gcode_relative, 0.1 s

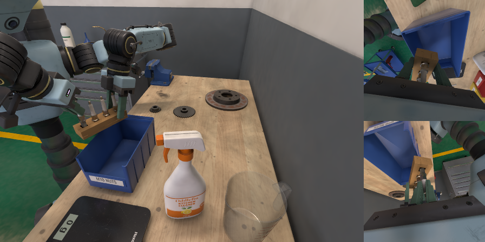R 364 131 234, -41 40 -82, -71 -71 1, 9. L 333 232 180, 9 -30 -95, 96 27 0, 49. Camera 866 133 489, -68 46 -57, 56 83 0

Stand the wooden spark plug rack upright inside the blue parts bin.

T1 G91 G1 X0.0 Y0.1 Z-0.8 A0.0 B0.0 C0.0 S0.0
T2 G91 G1 X0.0 Y0.0 Z0.0 A0.0 B0.0 C0.0 S39.6
